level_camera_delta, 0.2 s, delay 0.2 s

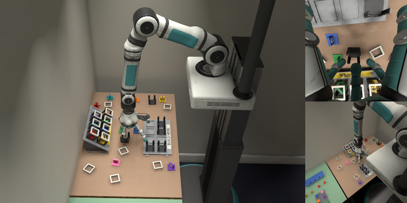R -91 1286 1240, 1 100 0, -86 1 -51, 101, tips 0 -119 127, 111 -36 129, 22 29 146, 12 -17 93, -35 -11 147. Base. Camera 2219, 2 65 76, 100 -3 0

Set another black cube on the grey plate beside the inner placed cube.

R465507512500501501499t500500500i500500500m500500500r500500500l500500500 B500500500
